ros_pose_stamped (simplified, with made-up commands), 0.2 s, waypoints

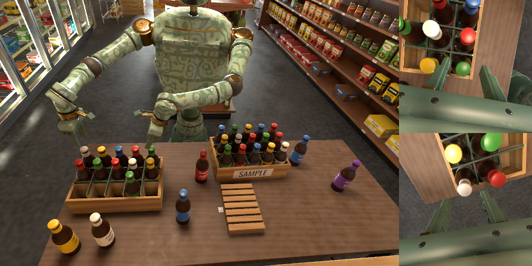R 555 -393 261, 0 0 -100, 99 10 0, 52. L 508 -123 247, 4 -39 -92, -100 -9 0, 52. Base. Camera 1156 109 898, -75 -2 -66, -9 99 6
right_pose: {position: {x: 0.5549, y: -0.3934, z: 0.2611}, orientation: {x: 0.670, y: 0.742, z: -0.002, w: 0.001}}
right_gripper: {position: 0.0517}
left_pose: {position: {x: 0.5082, y: -0.1232, z: 0.2469}, orientation: {x: 0.725, y: -0.659, z: 0.148, w: 0.136}}
left_gripper: {position: 0.0515}
base: {forward: 0.0000, left: 0.0000, turn_left: 0.000}

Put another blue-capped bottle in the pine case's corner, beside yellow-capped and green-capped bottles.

right_pose: {position: {x: 0.5550, y: -0.3924, z: 0.2614}, orientation: {x: 0.670, y: 0.742, z: -0.002, w: 0.001}}
left_pose: {position: {x: 0.5083, y: -0.1218, z: 0.2475}, orientation: {x: 0.725, y: -0.659, z: 0.149, w: 0.137}}
base: {forward: 0.0011, left: 0.0173, turn_left: 0.038}
